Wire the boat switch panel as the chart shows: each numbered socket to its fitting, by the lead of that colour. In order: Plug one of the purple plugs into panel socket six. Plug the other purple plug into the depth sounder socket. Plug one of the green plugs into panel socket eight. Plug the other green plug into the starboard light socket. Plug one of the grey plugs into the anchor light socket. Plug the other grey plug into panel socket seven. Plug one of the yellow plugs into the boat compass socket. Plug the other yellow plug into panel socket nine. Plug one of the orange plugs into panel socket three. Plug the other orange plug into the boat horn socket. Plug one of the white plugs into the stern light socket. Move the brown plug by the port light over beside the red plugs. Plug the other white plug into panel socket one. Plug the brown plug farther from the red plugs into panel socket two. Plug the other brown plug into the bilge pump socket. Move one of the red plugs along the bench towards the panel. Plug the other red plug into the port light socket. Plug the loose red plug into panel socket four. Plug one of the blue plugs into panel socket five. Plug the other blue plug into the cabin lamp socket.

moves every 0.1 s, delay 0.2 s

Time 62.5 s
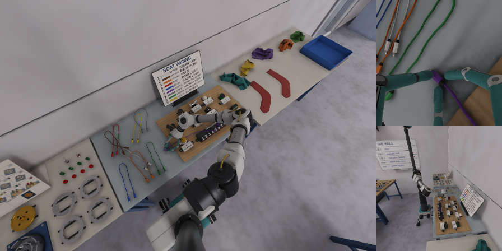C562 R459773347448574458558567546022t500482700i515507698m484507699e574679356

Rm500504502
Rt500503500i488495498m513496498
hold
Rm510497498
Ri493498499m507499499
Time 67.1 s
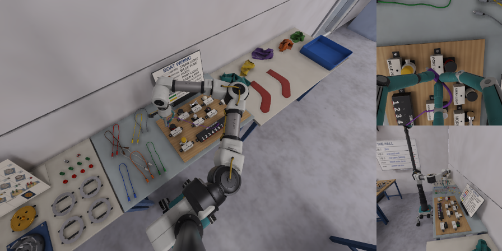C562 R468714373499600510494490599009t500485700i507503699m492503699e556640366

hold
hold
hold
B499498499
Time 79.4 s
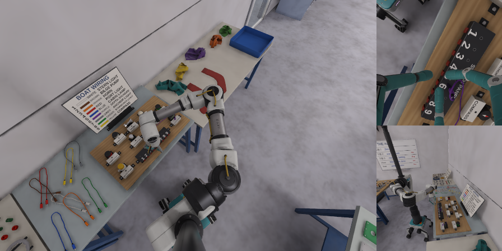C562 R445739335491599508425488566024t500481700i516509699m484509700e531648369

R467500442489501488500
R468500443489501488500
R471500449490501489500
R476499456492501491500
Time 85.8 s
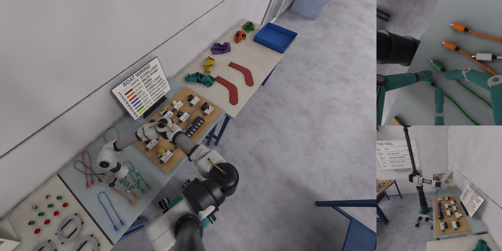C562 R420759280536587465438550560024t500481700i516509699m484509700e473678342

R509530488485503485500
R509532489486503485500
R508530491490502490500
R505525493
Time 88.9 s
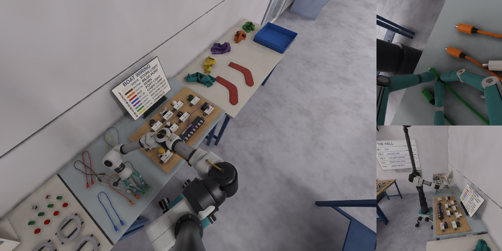C562 R424770274549571449451571551008t500486700i509504699m494503698e471693333

hold
R500486499500502500500
R500471499500504499500
R501455500499509499500e514481524
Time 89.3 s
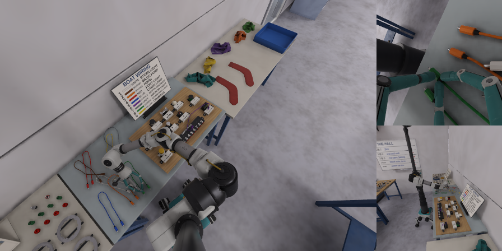C562 R424769274549571449451571551008t500486700i509504699m494503698e471692333

R502447500499514499500
R502440501498518499500
R502436501498521498500
R503433501497522498500
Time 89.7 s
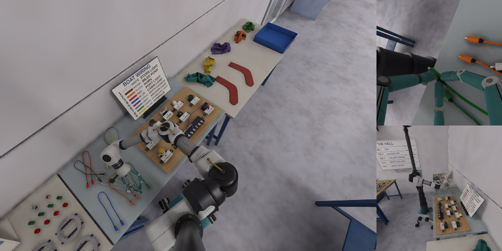C562 R424754274544570444457571556007t500486700i509504699m494503698e475687340

R503433500497522498500
R503433500497522499500
R503433500497522499500e535478526
R503432500496523499500e535476524
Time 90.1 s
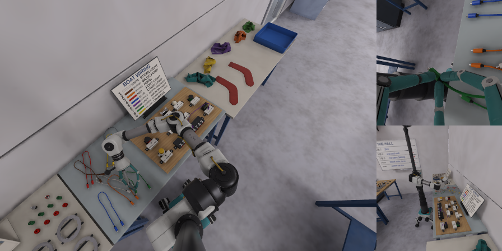C562 R424732274529568433473573563008t500486700i509504699m494503698e486680351

R503432500496523499500
R504433499496522499500
R504433498496522499500
R504433498497522499500
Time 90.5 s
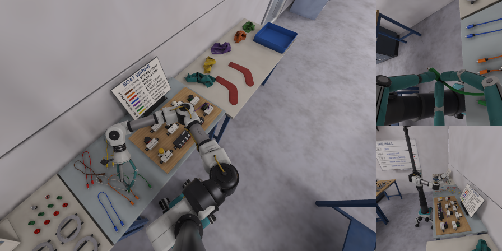C562 R423709274510566425491575565008t500486700i509504699m494503698e498672360

R503433498497522500500e532469514
R503433498497522500500
R503433497497522501500
R504432496497522501500
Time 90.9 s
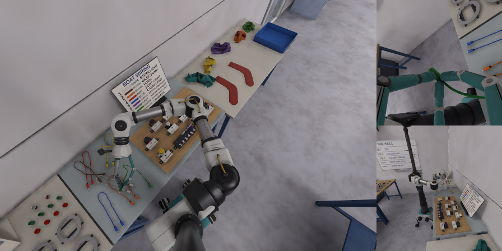C562 R423686274490563423508577563008t500486700i509504699m494503698e508663365

R504432496497522501500
R503433495497522501500e528458503
R503435495497522501500e528454500
R502440493497520501500
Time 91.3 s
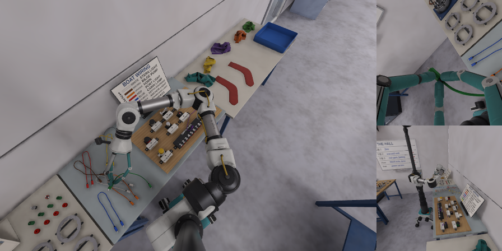C562 R423663274469561427523579556008t500486700i509504699m494503698e517650368

R502446492497518501500
R501457493498513501500
R500467495499508501500
R498480499500504501500
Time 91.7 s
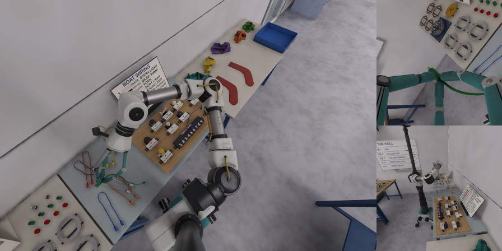C562 R422646273454558433534581548008t500486700i509504699m494503698e524634367

R497490503
R496497507500502500500
R495499511500502500500
R494500516500503500500
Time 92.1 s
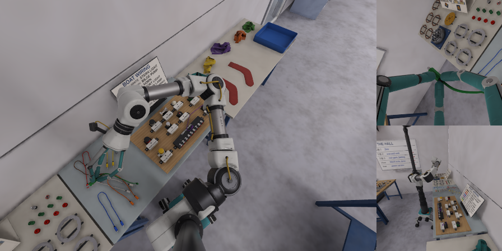C562 R422637273448557437536582545008t500486700i509504699m494503698e526628366

R492500520500503500500
R490500525500504500500
R489499528500504500500
R489499531500505500500e512503501
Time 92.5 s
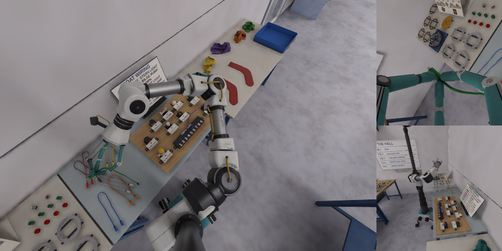C562 R420637278446557438537582543008t500486700i509504699m494503698e528630367

R491499534501506500500e514503501
R493499538501507500500e516504501
R496499541501507500500e517508502
R498499545500507500500e519509502
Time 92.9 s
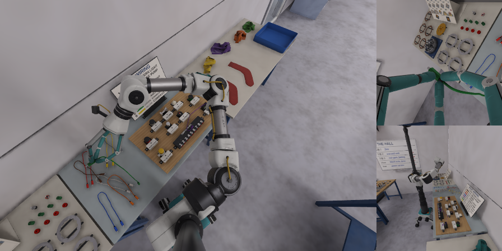C562 R416637291443557441540582541008t500486700i509504699m494503698e531631367

R501499547500507500500e522510502
R505499548500508500500e525509501
R509499548501508500500e527508500
R514499547501508500500e529507499
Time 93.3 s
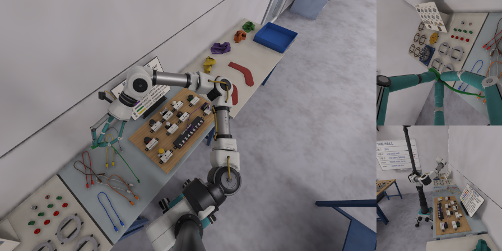C562 R415637307438557446543582537008t500486700i509504699m494503698e536633367

R518499546501507500500e531507498
R523499544500507500500
R527499543500507500500
R530499541500507499500
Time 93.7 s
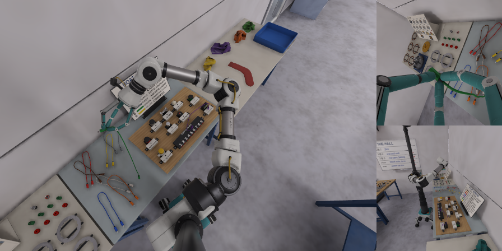C562 R419637322434557452546582534008t500486700i509504699m494503698e545635367

R531499537501506499500
R531499533501505499500
R530499530501505500500
R528499527500504500500
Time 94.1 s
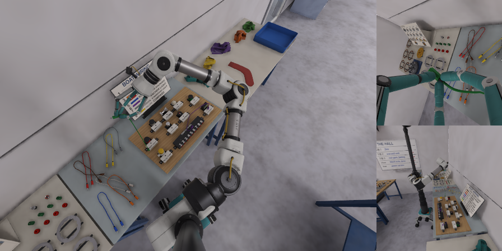C562 R429637339430557458549582530008t500486700i509504699m494503698e556638365

R526499524500504500500
R522498521500503500500e522504493
R519498518500503500500e520502493
R516499514500503499500
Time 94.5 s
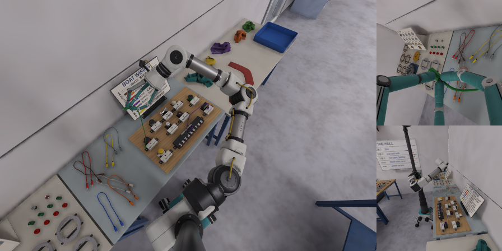C562 R438637349428557461550582527008t500486700i509504699m494503698e565641363

R514499512
R510499509
R507498506500501500500
R504499502
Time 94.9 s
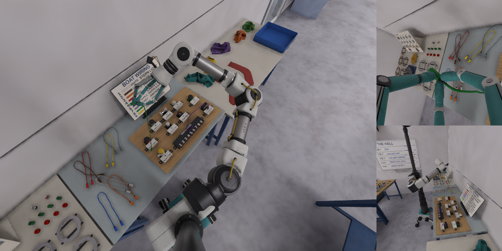C562 R444637355427558463552582526008t500486700i509504699m494503698e570641361

hold
R500499498
hold
hold
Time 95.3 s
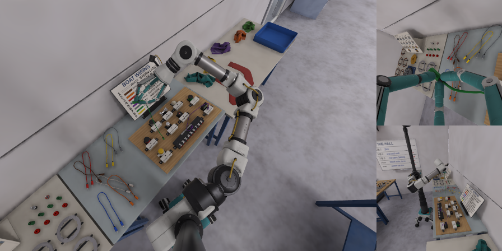C562 R445637356427557464552582525008t500486700i509504699m494503698e571642361

hold
hold
hold
hold
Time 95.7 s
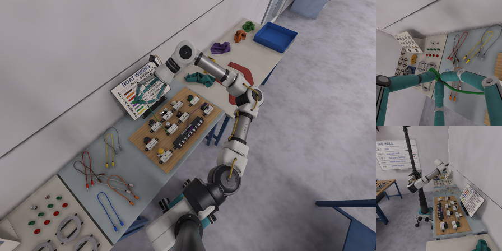C562 R445637356427557464552582525008t500486700i509504699m494503698e571642361

hold
hold
hold
hold
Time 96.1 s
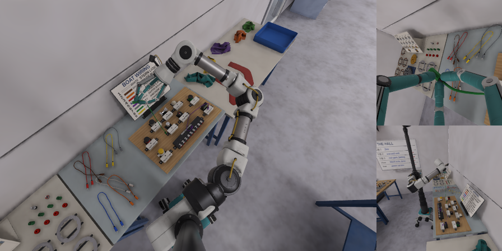C562 R445637356427557464552582525008t500486700i509504699m494503698e571642361

hold
hold
hold
hold
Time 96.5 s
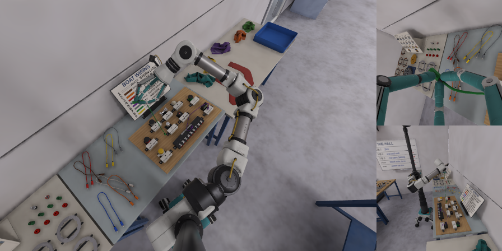C562 R445637356427557464552582525008t500486700i509504699m494503698e571642361

hold
hold
hold
hold
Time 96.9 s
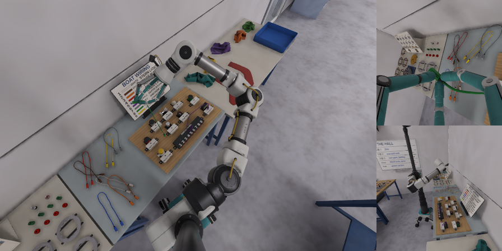C562 R445637356427557464552582525008t500486700i509504699m494503698e571642361

hold
hold
hold
hold
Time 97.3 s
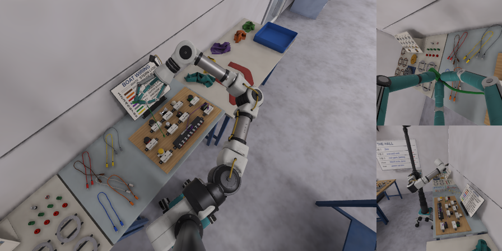C562 R445637356427557464552582525008t500486700i509504699m494503698e571642361

hold
hold
hold
hold
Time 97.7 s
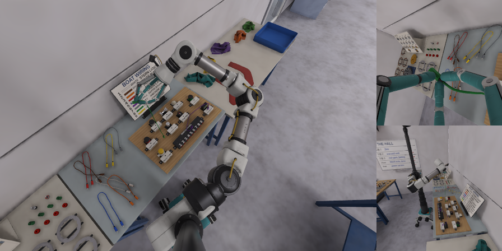C562 R445637356427557464552582525008t500486700i509504699m494503698e571642361

hold
hold
hold
hold
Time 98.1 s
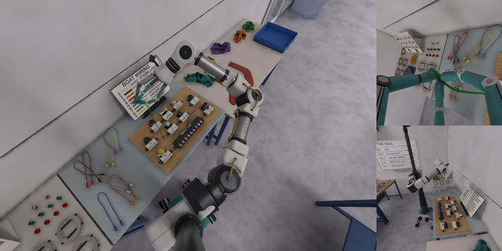C562 R445637356427557464552582525008t500486700i509504699m494503698e571642361

hold
hold
hold
hold
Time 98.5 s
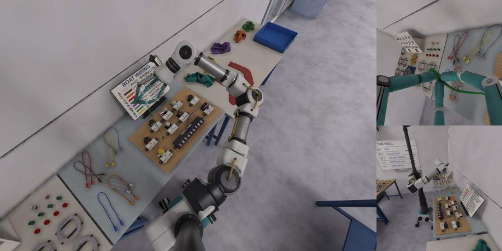C562 R445637356427557464552582525008t500486700i509504699m494503698e571642361

hold
hold
hold
hold
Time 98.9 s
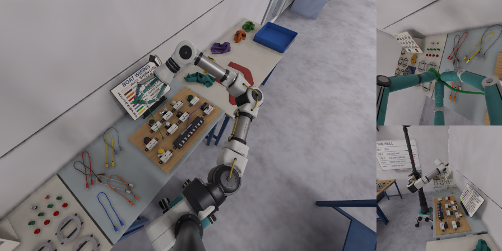C562 R445637356427557464552582525008t500486700i509504699m494503698e571642361

hold
hold
hold
hold
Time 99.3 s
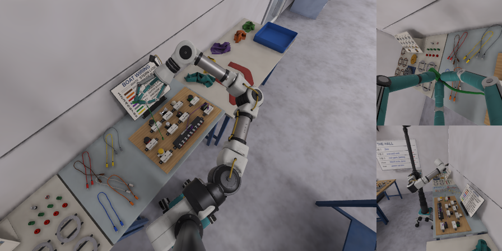C562 R445637356427557464552582525008t500486700i509504699m494503698e571642361

hold
hold
hold
hold
